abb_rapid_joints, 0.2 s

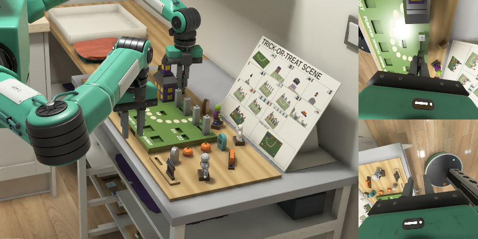R joints 105 65 -93 132 -79 93 -38, 419 -274 1007, 0 0 -100, -97 -26 -1, 27. L joints 110 33 -117 95 106 -74 150, 620 168 943, 0 0 -100, 100 7 0, 7. Torso joints 582. Base. Camera 294 -1576 1709, 16 88 -45, 99 -16 5
T_ROB_R: MoveAbsJ [105.3,65.3,-93.4,131.7,-78.6,93.3,-38.3], vmax, fine, tool0;
T_ROB_R: g_MoveTo 27.1;
T_ROB_L: MoveAbsJ [109.8,33.0,-116.5,94.6,105.8,-73.7,149.6], vmax, fine, tool0;
T_ROB_L: g_MoveTo 7.1;
Set_torso [582.3];
Set_base [0.0,0.0,0.0];

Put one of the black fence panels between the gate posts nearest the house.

T_ROB_R: MoveAbsJ [105.2,65.3,-93.4,131.7,-78.6,93.3,-38.3], vmax, fine, tool0;
T_ROB_L: MoveAbsJ [108.8,33.6,-118.2,93.7,104.8,-72.3,158.1], vmax, fine, tool0;
T_ROB_L: g_MoveTo 0.1;
Set_base [0.2,0.0,0.0];
